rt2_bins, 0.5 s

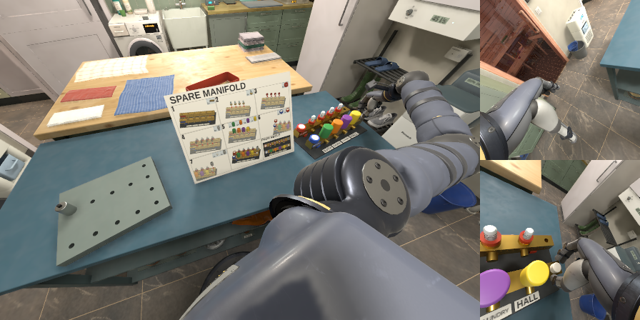R 138 -880 72, 0 0 -100, 55 -84 0, 32, tips 15 23 124, 24 70 125, 7 70 126, -10 41 61, -22 40 55. L 297 558 239, 0 0 -100, -88 -48 0, 96, tips 15 12 123, 21 -106 124, 4 -106 125, -13 -107 122, -28 -104 102. Base. Head -45 52. Camera 103 -53 525, 43 -43 -79, -71 -70 0

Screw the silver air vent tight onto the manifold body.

0 137 151 177 128 128 139 148 128 125 128 128 131 128 127 131 128 128 128 130 129 128 129 128 128 128 128 128 128 0 128 128 128 128 128 128 128 128 128 128 128 128 128 128 128 128 128 128 128 128
